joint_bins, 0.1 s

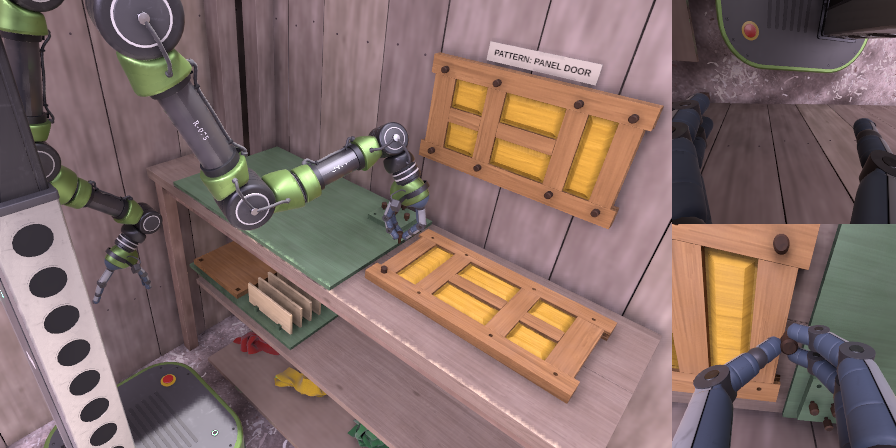R joints 17 17 90 -31 -85 -126, 565 -420 939, 0 3 -100, -29 96 3, 3, tips 0 -10 145, 12 12 147, -12 10 146. L joints 0 -20 68 0 -98 0, 110 220 619, -17 0 -98, -98 0 17, 126, tips 0 75 145, 12 -74 147, -12 -74 147. Torso joints 706. Base. Camera -256 -940 1574, 62 56 -54, 69 -72 5

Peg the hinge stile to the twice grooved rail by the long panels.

138 127 128 126 128 128 0 128 128 128 128 127 128 128 127 127 128 128 128 128 128 128 255 128 128 128 128 128 128 128 128 128 128 128 128 128
